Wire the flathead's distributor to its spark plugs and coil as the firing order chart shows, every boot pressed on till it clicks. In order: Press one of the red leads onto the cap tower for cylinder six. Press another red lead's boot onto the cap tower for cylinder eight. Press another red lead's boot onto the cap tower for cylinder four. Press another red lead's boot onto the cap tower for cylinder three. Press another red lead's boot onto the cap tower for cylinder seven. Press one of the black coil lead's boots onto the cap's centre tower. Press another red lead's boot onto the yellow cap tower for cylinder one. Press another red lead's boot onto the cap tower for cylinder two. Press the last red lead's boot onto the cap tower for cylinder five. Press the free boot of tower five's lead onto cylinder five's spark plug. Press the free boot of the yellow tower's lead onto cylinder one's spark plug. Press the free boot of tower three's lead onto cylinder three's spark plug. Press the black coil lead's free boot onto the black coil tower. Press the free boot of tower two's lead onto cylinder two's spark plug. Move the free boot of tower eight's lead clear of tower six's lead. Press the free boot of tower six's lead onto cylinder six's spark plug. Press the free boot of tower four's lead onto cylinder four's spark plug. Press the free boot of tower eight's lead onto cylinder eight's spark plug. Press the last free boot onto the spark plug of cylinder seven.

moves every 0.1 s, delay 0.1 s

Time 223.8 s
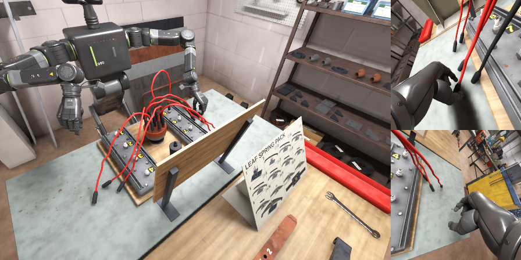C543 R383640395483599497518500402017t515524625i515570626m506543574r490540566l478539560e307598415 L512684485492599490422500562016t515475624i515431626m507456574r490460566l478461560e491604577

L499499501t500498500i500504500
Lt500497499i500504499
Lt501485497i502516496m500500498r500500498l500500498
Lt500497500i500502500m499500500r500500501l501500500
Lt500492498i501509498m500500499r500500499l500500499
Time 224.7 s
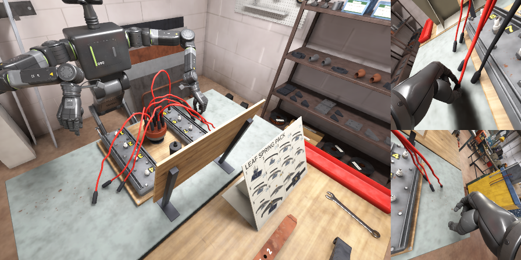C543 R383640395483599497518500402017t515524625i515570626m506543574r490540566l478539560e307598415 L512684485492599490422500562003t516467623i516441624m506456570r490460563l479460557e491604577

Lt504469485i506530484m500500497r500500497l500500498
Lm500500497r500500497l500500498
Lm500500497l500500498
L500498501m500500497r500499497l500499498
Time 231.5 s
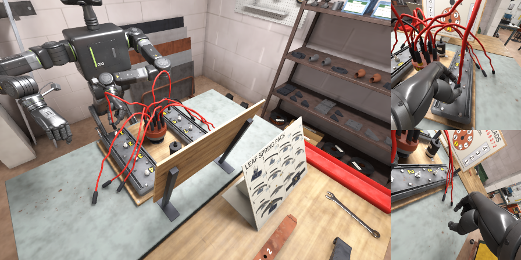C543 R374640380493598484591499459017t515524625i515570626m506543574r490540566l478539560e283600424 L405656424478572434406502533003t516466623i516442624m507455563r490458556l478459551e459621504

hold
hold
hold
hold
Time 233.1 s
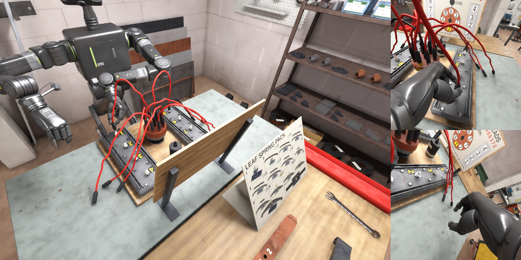C543 R374640380494598484591499459017t515524625i515570626m506543574r490540566l478539560e283600424 L405656424478572434406502533003t516466623i516442624m507455563r490458556l478459551e459621504

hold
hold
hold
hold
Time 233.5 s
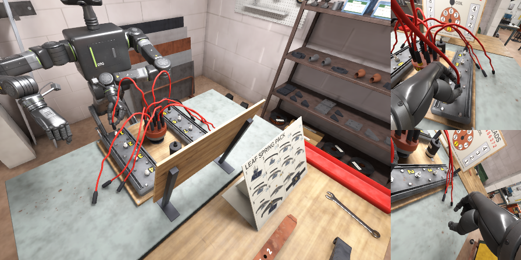C543 R374640380494598484591499459017t515524625i515570626m506543574r490540566l478539560e283600424 L405656424478572434406502533003t517466623i516442624m507455563r490458556l478459551e459621504

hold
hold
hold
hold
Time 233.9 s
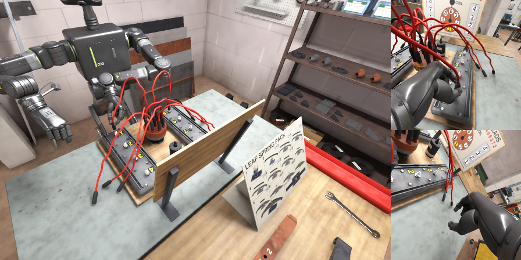C543 R374640380494598484591499459017t515524625i515570626m506543574r490540566l478539560e283600424 L405656424478572434406502533003t517466623i516442624m507455563r490458556l478459551e459621504

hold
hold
L500498501
L500498501499500499500t502468485i506530485r500499500
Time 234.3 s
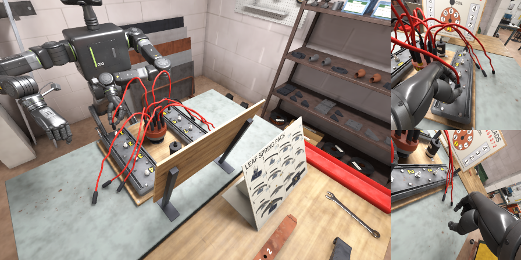C543 R374640380494598484591499459017t515524625i515570626m506543574r490540566l478539560e283600424 L405656424478572434406502533003t517466623i516442624m507455563r490458556l478459551e459621504

L500497501496500496500
L500497502492500493500e496506499
L501500502492500493500e496511501
L500504502495501496500e496514502
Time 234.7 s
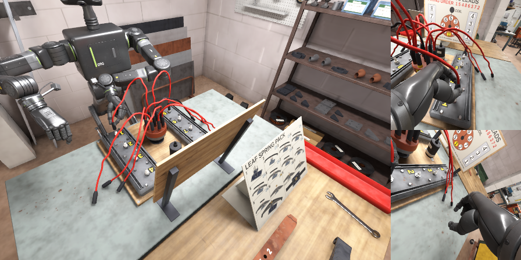C543 R374640380494598484591499459017t515524625i515570626m506543574r490540566l478539560e283600424 L406656424483568429406512533003t516467623i516442624m507455563r490457556l478459551e458623504

L500506501497500498500e497514503
L500508502499500499500e497514503
L498508503e496514503
L497508503e495514502
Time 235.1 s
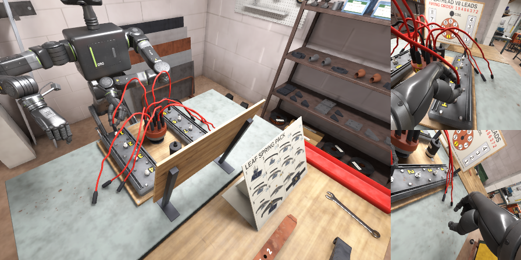C543 R374640380493598484591499459017t515524625i515570626m506543574r490540566l478539560e283600424 L405659424484567427407514533003t516467623i516442624m507455563r490457556l478459551e457629506

L497508502
L499509502
L499508502
hold
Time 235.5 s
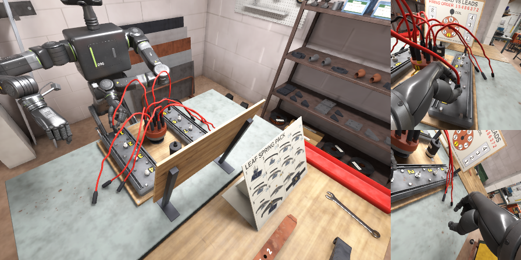C543 R374640380494598484591499459017t515524625i515570626m506543574r490540566l478539560e283601424 L405662424485566427407514532003t516466623i516442624m507455563r490457556l478459551e456632506

hold
hold
hold
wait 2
L499505502
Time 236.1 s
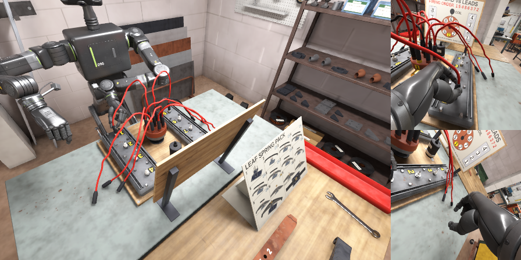C543 R374640380494598484591499459017t515524625i515570626m506543574r490540566l478539560e283601424 L405662424485566427407514532003t516466623i516442624m507455563r490457556l478459551e456633506

L499507502e496510503
L499511502e495515505
L499514501e495515505
L499512501t500470486i506531483
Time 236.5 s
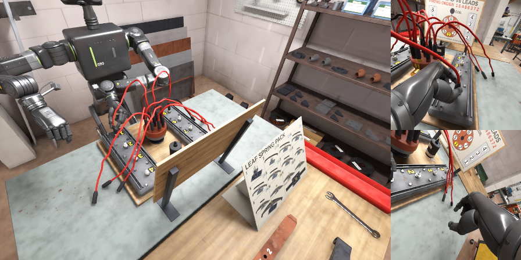C543 R374640380494598484591499459017t515524625i515570626m506543574r490540566l478539560e283600424 L405664424485566426407515532002t518465623i516441625m507455563r490457556l478459551e455637508

hold
hold
L499507501
L500502501
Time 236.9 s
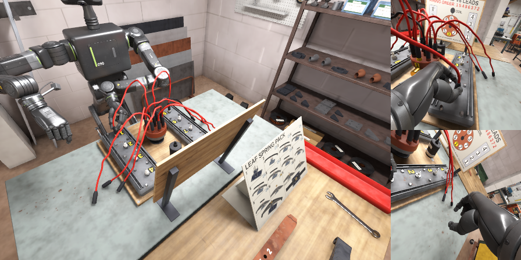C543 R374640380494598484591499459017t515524625i515570626m506543574r490540566l478539560e283600424 L405664424485566426406515532002t518465623i516441625m507455563r490457556l478459551e455637508

L500496500
L500495500
L500494501
hold
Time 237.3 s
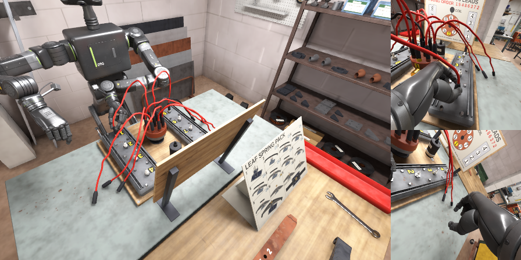C543 R374640380493598484591499458017t515524625i515570626m506543574r490540566l478539560e283600424 L405663424485567428407514533002t516466623i516441624m507455563r490457556l478459551e455637508

L500495501
hold
hold
L500497501t500484494i503517493
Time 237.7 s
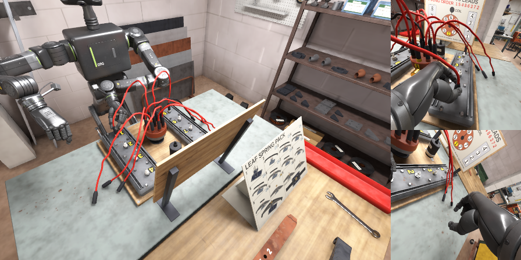C543 R374640380494598484591499459017t515524625i515570626m506543574r490540566l478539560e283600424 L405663424484567427407514533002t516466623i516441624m507455563r490457556l478459551e455637508

L500499501t501500500i500501500
Lt500501500i500499500
Lt501501500i500498500
Lt501501500
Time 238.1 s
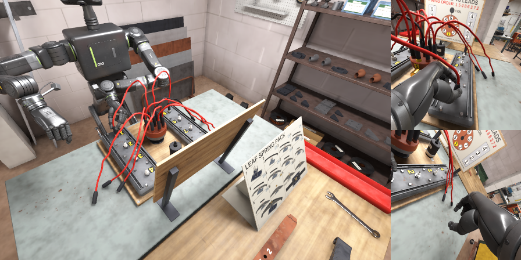C543 R374640380494598484591499459017t515524625i515570626m506543574r490540566l478539560e283600424 L405663424484567427407514533006t515468623i516439625m507455563r490457556l478459551e455637508

Lt501502500i500498500
Lt500505500i500495500m500501504r500502503l500501501
L501500502i499494500r500503504l500502505
Lt499503501i499497501m500501508r500502507
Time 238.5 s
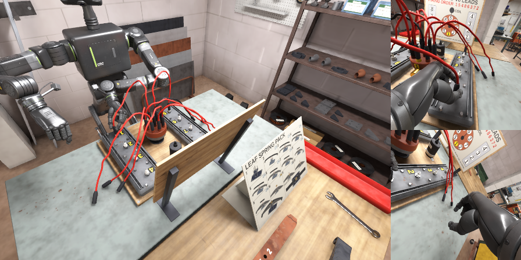C543 R374640380494598484591499459017t515524625i515570626m506543574r490540566l478539560e283600424 L405663424484567427407514533012t516472623i515434625m507456566r490459559l478460553e455637508

hold
Lr500500504l501500502
L500499503m500500502l501500502
L502496512i500500499m499500502r500500502
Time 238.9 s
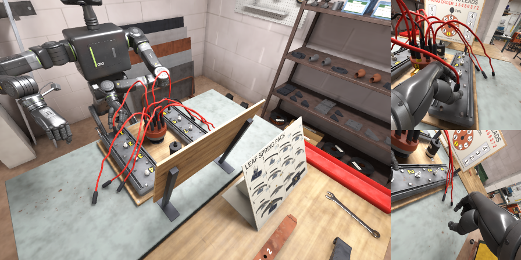C543 R374640380494598484591499459017t515524625i515570626m506543574r490540566l478539560e283600424 L405663424484567427407514533013t515473624i515433626m507457571r490460564l479461557e455637508

L502493523500501499500m499500502r500500502l500500502
L496494535503503497500m500500502l500500502e509497506
L488498544506506496500e506497503
L484501550508508494500e504499502
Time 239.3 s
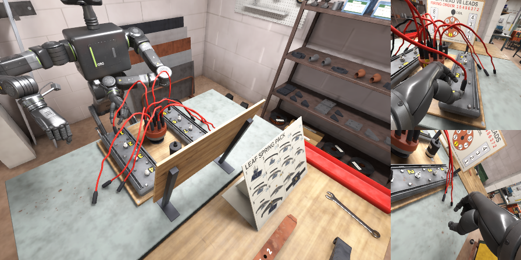C543 R374640380494598484591499459017t515524625i515570626m506543574r490540566l478539560e283600424 L403662437484570431409516537013t515473624i515433625m506457574r490460566l479461559e459636511

L486502553509509492500e504499502
L502497550511511490500e515490509
L522492543512511490500e530480519
L539487532511511491500e542471531
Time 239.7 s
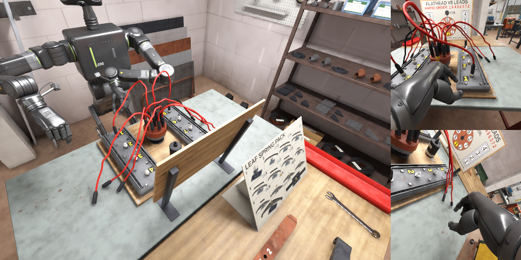C543 R374640380494598484591499459017t515524625i515570626m506543574r490540566l478539560e283600424 L403661458484581444417520553013t515473624i515433625m507457574r490460566l479461560e466633516

L549484523510510492500e546464541
L554482518510509492500e545462550
L555482517509509493500e539460558
L554483519509509493500e533461564
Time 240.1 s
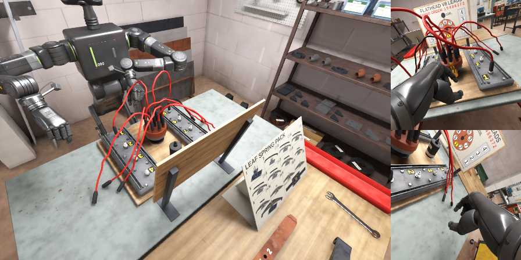C543 R374640380494598484591499459017t515524625i515570626m506543574r490540566l478539560e283600424 L425655467487590458428521566013t515473624i515433625m507457574r490460566l479461560e485617536

L551484522509509493500e525466567
L549485526509509492500e517468568
L549486530509509492500
L546488535509509492500
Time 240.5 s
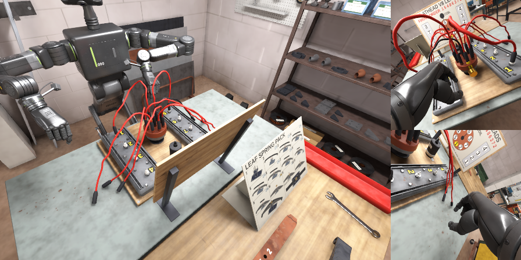C543 R374640380494598484591499459017t515524625i515570626m506543574r490540566l478539560e283601425 L446649477493596471439519577013t515473624i515433625m507457574r490460566l479461560e492604565

L544489538509509493500
L541490540509509493500
L541491540509509493500
L540492541509509492500
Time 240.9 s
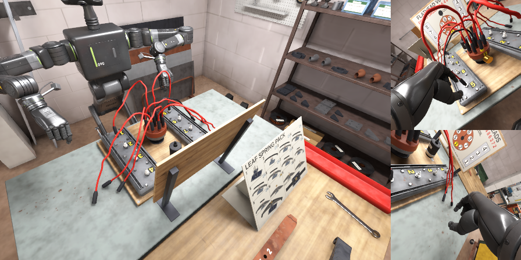C543 R374640380494598484591499459017t515524625i515570626m506543574r490540566l478539560e283601425 L463645494500599484452513586013t515473624i515433625m507457574r490460566l479461560e488600594

L541492541509509492500
L540492541509509492500
L540491541509509492500
L539492539509509493500
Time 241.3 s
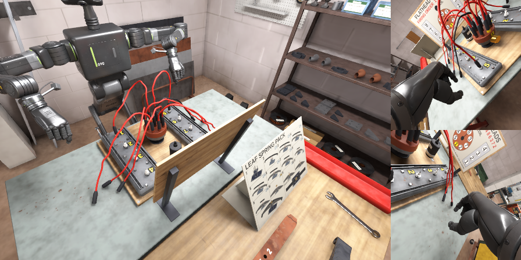C543 R374640381494598484591499459017t515524625i515570626m506543574r490540566l478539560e283601425 L480642511509599496464507593013t515473624i515433625m507457574r490460566l479461560e477601614

L536493535508508494500
L525495526506506495500
L516497516504504496500
L507499507
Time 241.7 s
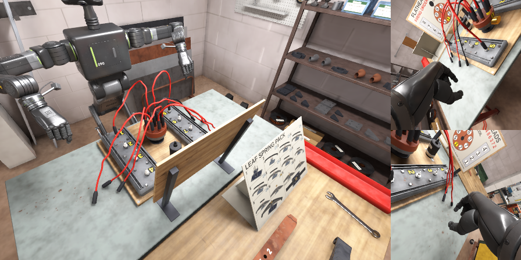C543 R374640381494598484591499459017t515524625i515570626m506543574r490540566l478539560e283601425 L491640523516599503473501596013t515473624i515433625m507457574r490460566l479461560e471602622

hold
L500499499501500500500
L500499499
hold
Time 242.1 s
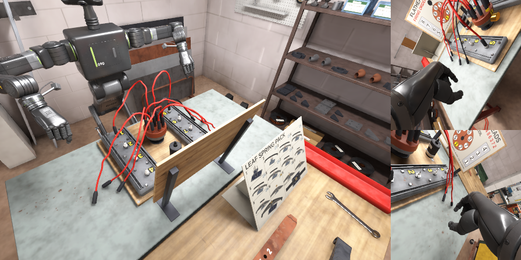C543 R374640381494598484591499459017t515524625i515570626m506543574r490540566l478539560e283601425 L492640524517598504473500596013t515473624i515433625m507457574r490460566l479461560e471602622

hold
hold
L500500499
L500500498
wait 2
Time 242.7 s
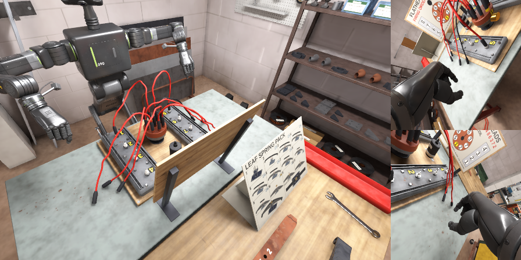C543 R374640381494598484591499459017t515524625i515570626m506543574r490540566l478539560e283601425 L492640523517598504473500596013t515473624i515433625m507457574r490460566l479461560e471602622

L500500500
hold
B504500500
B515500500
B530499500
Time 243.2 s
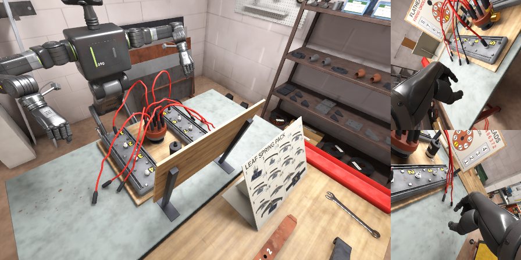C543 R375639380494598483591499459017t515524625i515570626m506543574r490540566l478539560e284601423 L492640523517598504473501596013t515473624i515433625m507457574r490460566l479461560e473602620

B543499501
B550499501
B552499501
B548499500
